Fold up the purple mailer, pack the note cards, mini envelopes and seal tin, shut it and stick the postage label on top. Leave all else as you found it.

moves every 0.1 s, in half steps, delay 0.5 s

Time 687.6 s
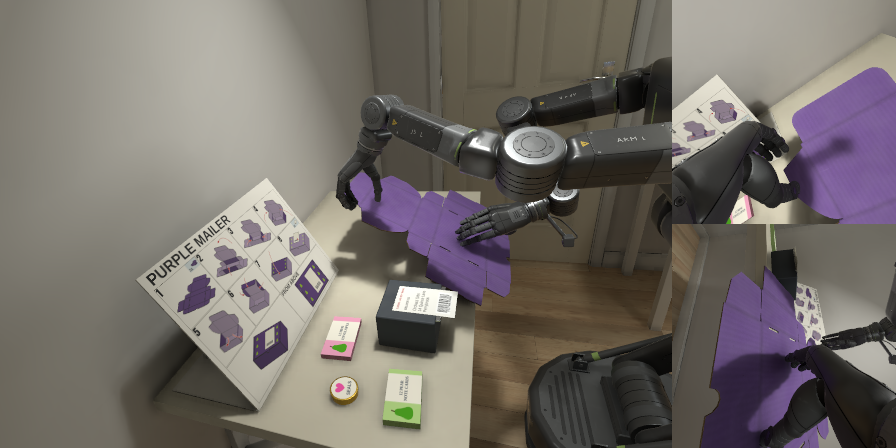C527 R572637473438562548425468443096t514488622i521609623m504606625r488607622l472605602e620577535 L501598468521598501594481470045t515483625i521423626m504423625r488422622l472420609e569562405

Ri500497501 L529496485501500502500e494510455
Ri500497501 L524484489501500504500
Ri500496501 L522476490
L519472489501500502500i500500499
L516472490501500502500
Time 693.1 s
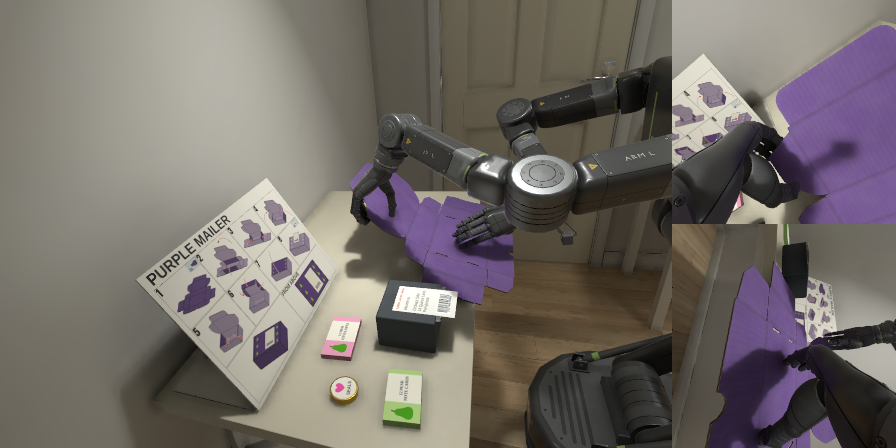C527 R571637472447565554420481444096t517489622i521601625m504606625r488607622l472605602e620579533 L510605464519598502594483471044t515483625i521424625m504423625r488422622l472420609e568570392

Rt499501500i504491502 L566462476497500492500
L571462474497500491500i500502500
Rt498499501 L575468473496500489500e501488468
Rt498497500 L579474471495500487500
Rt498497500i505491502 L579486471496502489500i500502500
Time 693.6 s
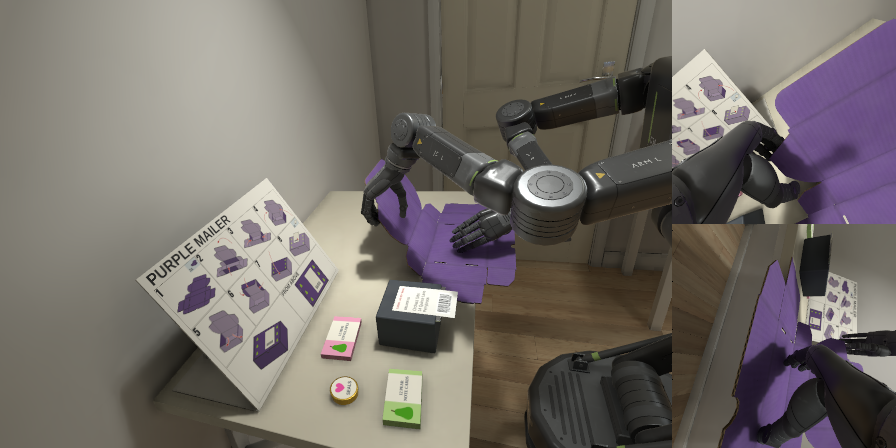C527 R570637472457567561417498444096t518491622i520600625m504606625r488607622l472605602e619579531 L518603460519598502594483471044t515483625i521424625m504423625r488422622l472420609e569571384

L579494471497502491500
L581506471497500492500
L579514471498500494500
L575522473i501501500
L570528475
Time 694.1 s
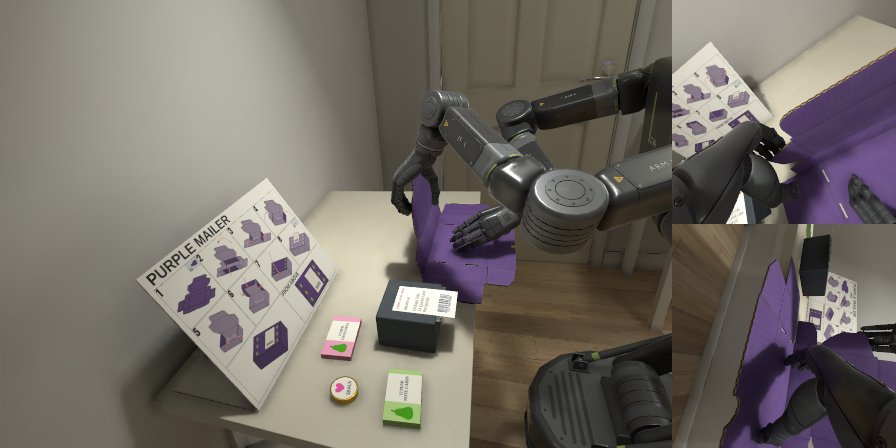C527 R570637472457567561417497444096t516489623i520601625m504606625r488607622l472605602e619579531 L538595453527596499592474472045t515483625i521424625m504423625r488422622l472420609e570570374

L564534477
L553534481i499500500e513514472
Ri505490502 L533520490i500499500m499502499
Li500499500
Li500499500
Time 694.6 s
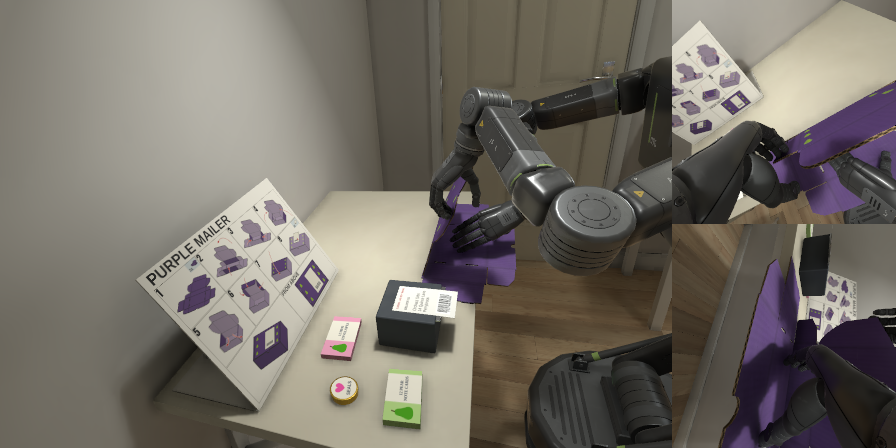C527 R570637472457567561417497444096t515487623i520601625m504606625r488607622l472605602e619579531 L558599445531595498591470472045t515483625i521424625m504422626r488422622l472420609e573575365

hold
hold
Lm501501500
L501500502
L499500504m501501501
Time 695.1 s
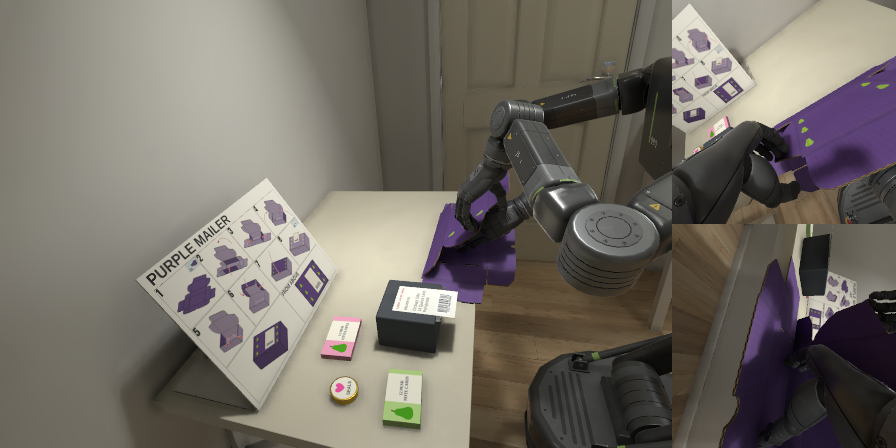C527 R570637472457567561417497444096t515488623i521601625m504606625r488607622l472605602e619579531 L567604441531595498591470472045t515483625i521424625m503423625r488422622l472420609e575577361

hold
hold
hold
Lm500499500
hold
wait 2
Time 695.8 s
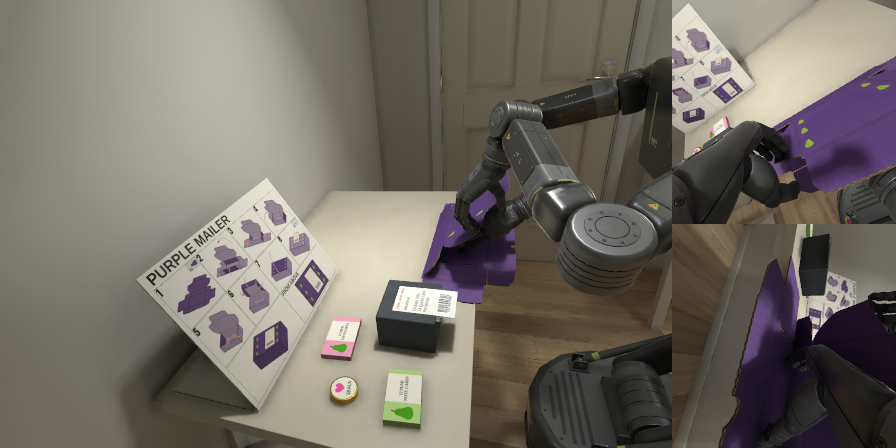C527 R570637472457567561417497444096t515488623i521601625m504606625r488607622l472605602e619579531 L566604442531595498591470471044t515483625i521423625m504424625r488422622l472420609e574577361

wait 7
Lm499499500
hold
hold
L467476514
L432454529
L410450539m501500500
L407464542
L404478541502500506500
L404492541502500512500
L405506537503500514500m500501500
R503508509 L406516530504500516500e494494532
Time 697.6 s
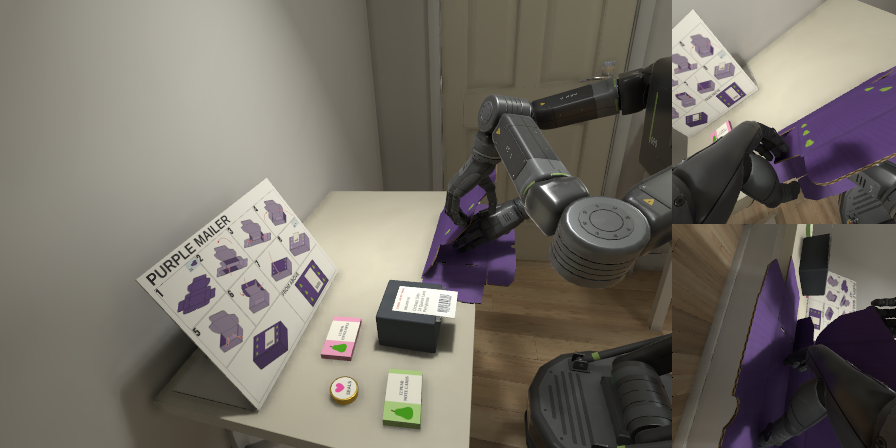C527 R570637472457567561417497444096t515488623i521601625m504606625r488607622l472605602e619579531 L559600444531595498591469472045t515483625i521423625m503422625r488422622l472420609e573575365

R503494509 L411518496502504518500e500496500
R502478512501498491500t500502501i504488503m500498501r500498500l500499501 L420514456499508522500t500503500i500498500m500498500r500498500l500498500
R500472523492488484500t500501500i502490502m500499500r500499500l500499500 L436512428499510522500t500505500i500495500m500495500r500495500l500495500
R496476537482478479500t500502501i499502500m500498500r500498500l500499501 L463512422499512522500
R495482551473470472500i497511498 L512518428501514521500
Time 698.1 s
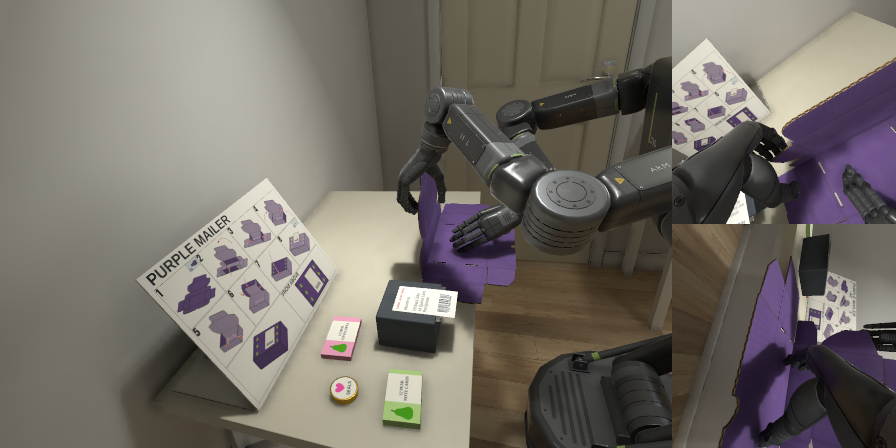C527 R570637472457567561417497444096t515488623i521601625m504606625r488607622l472605602e619579531 L532596455526597499592475471045t515483625i521423625m504423625r488422622l472420609e569570379

R493490556467464467500t500502501i497512498m500498500r500498500l500498501 L557522439505516519500
R492490554469464467500l500499501e563434573 L582526451505516515500
R492492548471468468500t500502501i499503499r500500499l500501499 L586524461507514512500
R490492542476472470500t500503501r500499500l500500501 L576522481505512509500e536504436
R488492538482476474500t500509502i499500500m500498500e512446509 L565518502504512505500e522504467
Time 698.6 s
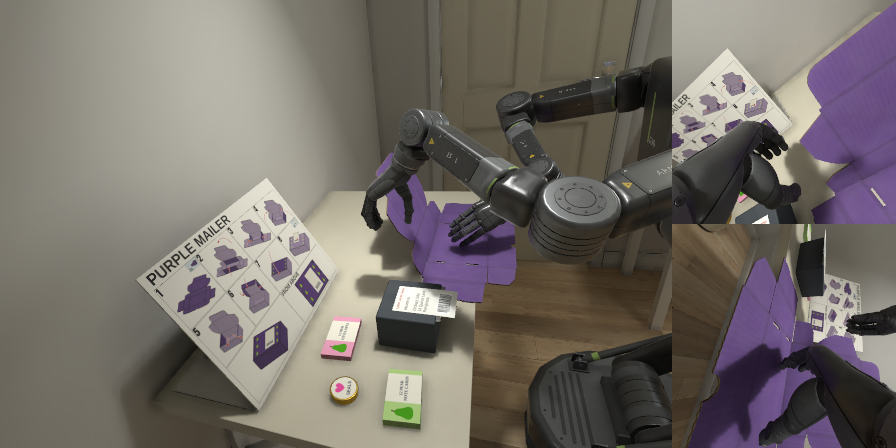C527 R570633478460576551423502436095t515489623i524592628m504604625r488605622l472603603e626571546 L515601441508600498593491463053t515487625i521419625m504419625r488418622l472416609e572573365

R488492536485480476500t500502500i499502499m500499500e508480505 L558514519503510503500e510508488
R493498532486480478500t500505501i500499500m500498500r500499500e506520506 L560514530503510503500
R496508525489482481500t500495499i500501500m500499500 L573518548503512503500
R500516517492486484500 L586520567504514505500
R501524508 L589520576502516506500
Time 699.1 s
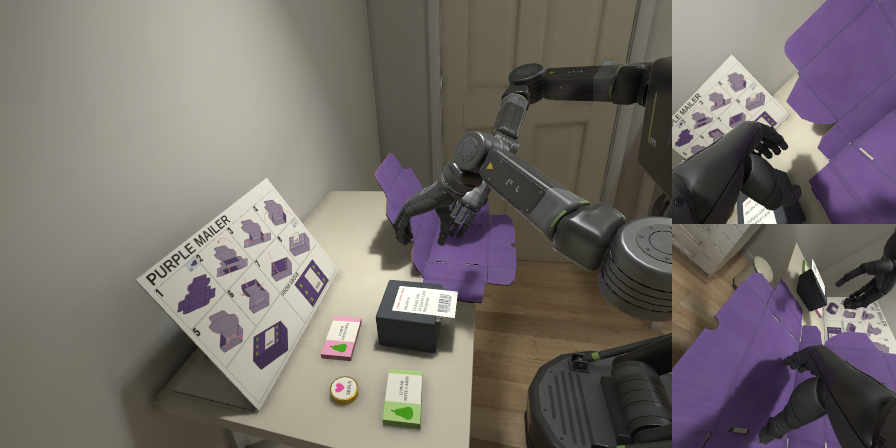C527 R568632489474594521446504416095t515492624i521601626m504603625r488604621l472603603e636554557 L534607432495600502587505451054t515488625i521418625m504418625r488418622l472416609e583576345

R503530501 L591520576504516505500
R504532499500498500500 L591524569506514506500
R504530499m500501500 L592534560508514510500e495544546
L591546546512514515500e511552530
R504528501i501502499 L591556533518514519500e528566513
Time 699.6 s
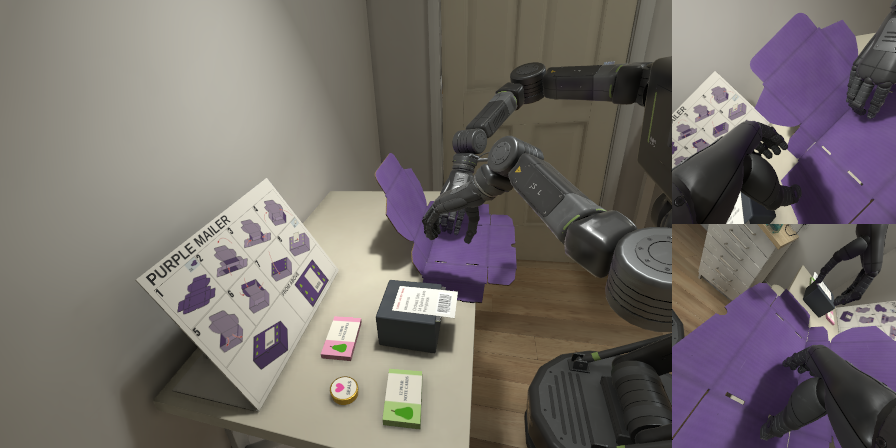C527 R566634495489599509459504409093t515493625i521600626m504601625r488602622l472600605e637561558 L552612444492599506581510443054t515488625i521418625m504418625r488418622l472415609e581582350

Rm501501501 L592564524522512520500e545578501
Ri501502499 L583558519521510518500e548574498
Rt500501500i502503498 L548532510513506512500
Ri502504497m501503501 L514510503
Ri502505497m501503502
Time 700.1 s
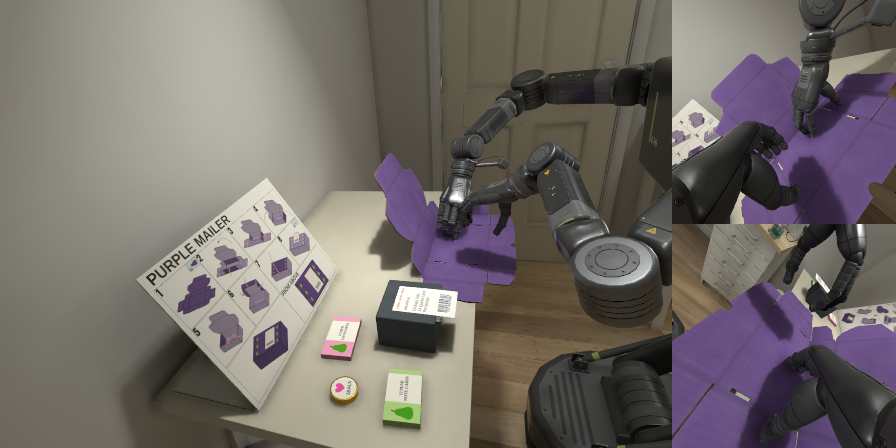C527 R566637495487599506460500408094t515492624i520601626m503601624r488602622l472600605e638564558 L575621460483597515571522434054t515488625i521418625m504418625r488418622l472415609e582596360

Ri502505497
Rm501503501
Rt500502501i500500501
Ri499497502m501504502 L495500498
L492500496
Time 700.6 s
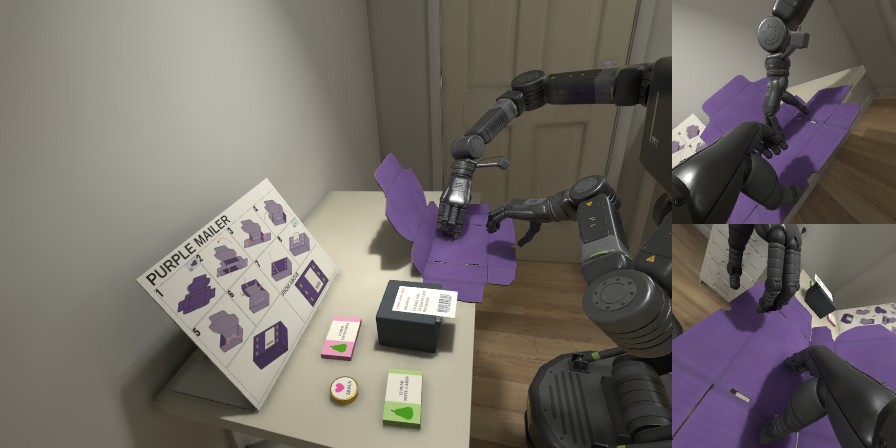C527 R566637495486599505460499408094t515492624i521600626m504600625r488602622l472600605e638564558 L589630464474593527564538433054t515488625i521418625m504418625r488418622l472415609e589606360

Ri499496501m501505502
Rt500503501i499497501
Ri499497501m501506502
hold
Rm501507502 L497504499503500503500
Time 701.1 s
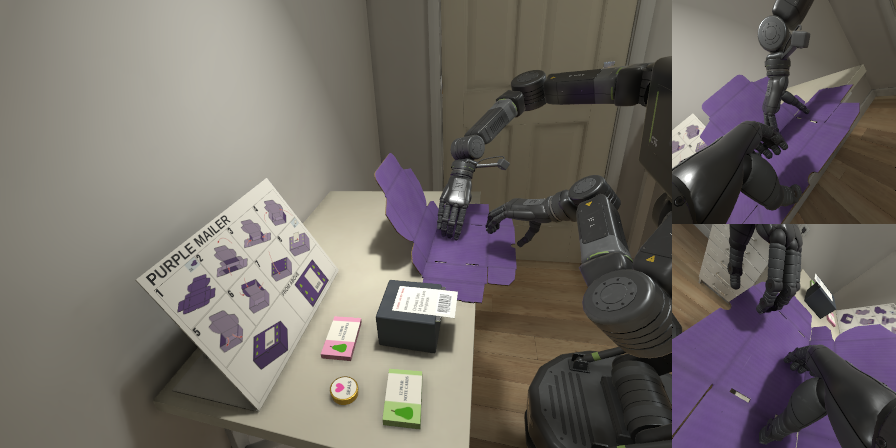C527 R565638495486599506460499408096t515491624i522604624m504600625r488602622l472600605e638564558 L589630463474593527564538433054t515488625i521418625m504418625r488418622l472415609e589605359

Ri500497501 L504520494519500517500
L511536490532500529500
Rt499502500m500507501 L507538491532500529500
L491524499523500522500
Rm501508501 L476496509506498504500
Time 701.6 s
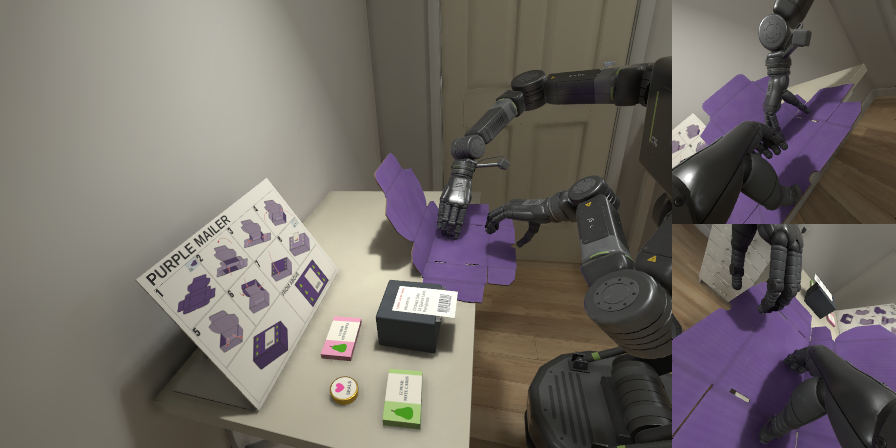C527 R565637495486599506460499408094t515492624i521602625m504600625r488602622l472600605e638564558 L588630463474593527564538433054t515488625i521418625m504418625r488418622l472415609e589605359

L467472514489494487500e460484531
Rt501500500i500499500m501509500 L462456518476492475500e437472555
Rt500499500 L460454519470490470500t499494500e432464565
L461462516471492472500t499489500
Ri501499501 L461470516476492475500t499486500
